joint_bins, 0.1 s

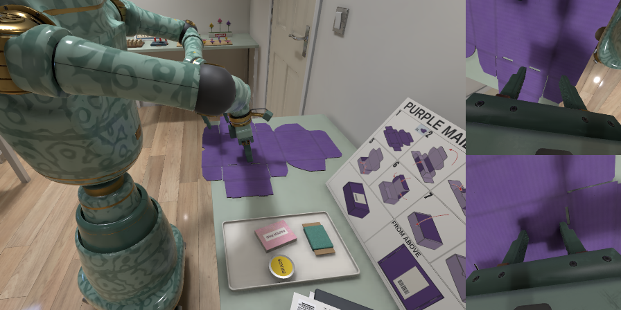R joints 86 4 -111 80 91 -78 107, 487 19 16, 20 0 -98, 0 -100 0, 56. L joints 77 46 -101 130 71 -96 30, 393 162 62, 33 -1 -94, -94 1 -33, 60. Torso joints 312. Base. Camera 374 -679 505, 7 81 -58, 100 -9 -1

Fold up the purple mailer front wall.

128 128 128 129 128 128 129 131 123 119 123 135 123 115 148 138 128 128 128 128
